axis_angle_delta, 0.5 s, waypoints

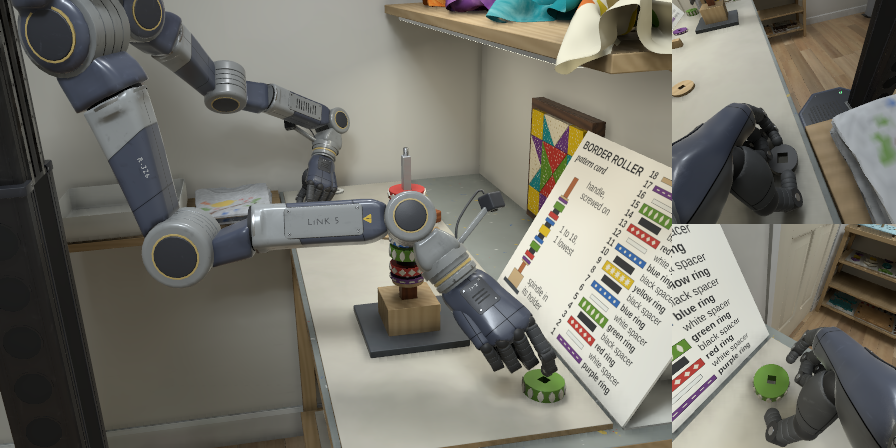R 612 -381 58, 45 12 -88, 26 -97 0, 40, tips 15 9 116, 15 84 117, 6 43 74, -10 40 66, -21 39 59. L 376 405 11, -47 -4 -88, -8 100 0, 19, tips 17 -23 106, 17 -69 107, 7 -43 72, -10 -40 64, -21 -39 57. Base. Camera 290 -1111 544, 10 93 -35, 99 -13 -5

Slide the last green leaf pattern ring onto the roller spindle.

right position: 0.0 0.0 0.0; gripper: 4.0; thumb: 0.0 0.0 0.0; middle: 0.0 0.0 0.0; ring: 0.0 0.0 0.0; little: 0.0 0.0 -0.1
left position: 0.2 -0.8 1.4; rotation: -0.02 0.03 1.00 1.7; gripper: 0.4; thumb: 0.0 -0.6 -0.2; index: 0.1 0.6 -0.1; middle: 0.0 0.0 -0.5; ring: 0.0 0.0 -0.5; little: 0.0 -0.1 -0.4
base: 0.0 0.0 0.0
